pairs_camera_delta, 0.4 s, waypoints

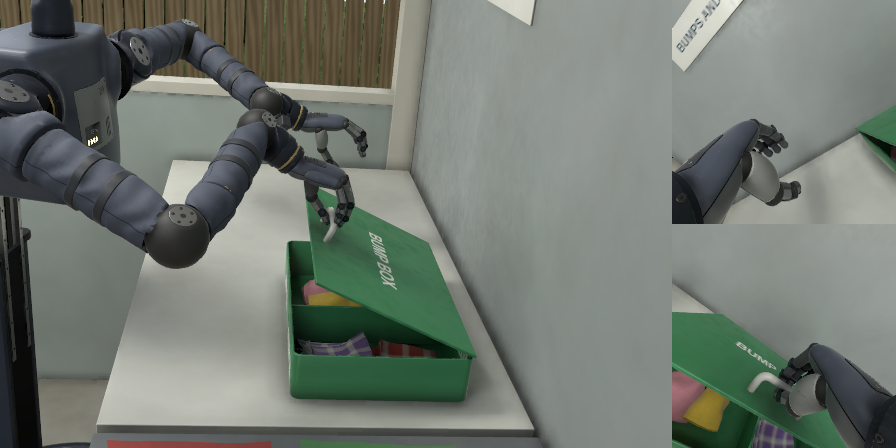R -6 -12 1532, 15 90 40, 99 -17 1, 1, tips 15 38 123, 20 54 125, 4 54 125, -12 57 121, -27 53 109. L 27 -150 1871, 44 80 42, -89 45 6, 52, tips 15 -13 125, 21 -80 125, 4 -81 126, -12 -81 122, -27 -83 110. Base. Camera 832, 8 -92 -39

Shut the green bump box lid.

R: position x=-23 y=+31 z=+13 rotation rx=+0.2 ry=+1.3 rz=-2.3 grip=-1 thumb thumb_x=+3 thumb_y=+21 thumb_z=-9 index index_x=+0 index_y=-9 index_z=-4 middle middle_x=+0 middle_y=-6 middle_z=-3 ring ring_x=+0 ring_y=-3 ring_z=-1 little little_x=+0 little_y=-2 little_z=-1 | L: position x=-6 y=+16 z=+11 rotation rx=-0.2 ry=-2.3 rz=+3.1 thumb thumb_x=+0 thumb_y=+0 thumb_z=+0 index index_x=+0 index_y=+0 index_z=+0 middle middle_x=+0 middle_y=+0 middle_z=+0 ring ring_x=+0 ring_y=+0 ring_z=+0 little little_x=+0 little_y=+0 little_z=+0 | base forward=+0 left=+0 turn_left=+0.0
